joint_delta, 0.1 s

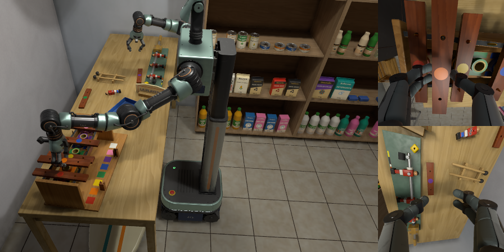R joints 11 70 113 66 -100 10, 458 -474 256, 19 -11 -98, 97 19 16, 47, tips 0 -33 145, 12 31 147, -12 32 147. L joints 63 30 42 14 -108 62, 615 528 229, 0 0 -100, -8 -100 0, 31, tips 0 25 145, 12 -23 146, -12 -23 146. Torso joints 766. Base. Camera 84 1385 1260, -2 -74 -67, -100 -3 5

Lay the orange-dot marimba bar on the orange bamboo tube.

R500500500500500500501t500500500i500500500m500500500 L501500497499503497485t500487496i500510497m500510497 B500500500
